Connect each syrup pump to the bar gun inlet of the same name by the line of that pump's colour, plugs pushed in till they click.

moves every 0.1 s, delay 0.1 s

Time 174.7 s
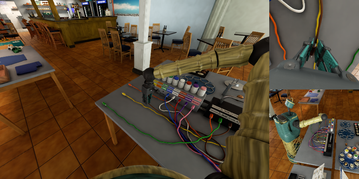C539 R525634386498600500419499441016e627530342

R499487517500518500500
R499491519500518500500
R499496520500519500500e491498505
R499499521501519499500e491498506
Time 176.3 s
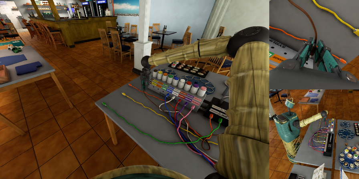C539 R524629422500600499412500548016e609525351

R502505521501516500500
R504509521500514500500
R507513519500509500500e495512508
R508514515
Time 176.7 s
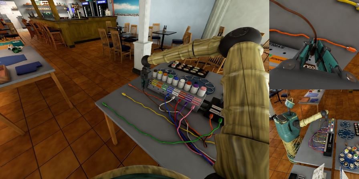C539 R526632432500600499426500567016e603525354

R506510508
hold
hold
hold
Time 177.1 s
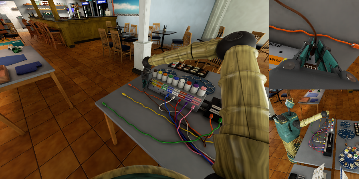C539 R528635435500600500426500567016e603529356

hold
hold
R501500502
R502501503
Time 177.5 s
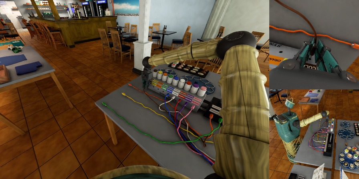C539 R528635435500600500426500567016e603529356

R502501504
R503501504
R503500503
R503499503
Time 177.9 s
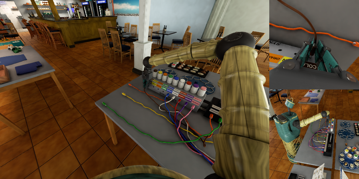C539 R530636437500600500426500567016e603530356

R503499504
R503500504
hold
hold
